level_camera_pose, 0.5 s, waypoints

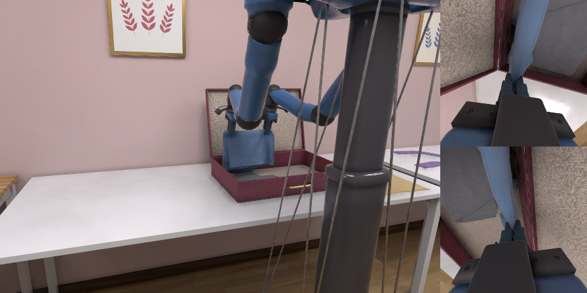R 254 311 1551, -7 97 25, -31 -26 92, 8. L 60 312 1488, -8 97 24, 30 26 -92, 12. Base. Camera 566, 0 25 97, 100 -2 0
R563578638493597525469474592008 L515578622492597524530526408012 B500500500

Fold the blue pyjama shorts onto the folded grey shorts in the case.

R564579636493597525469474592006 L515579621492597524530525408006
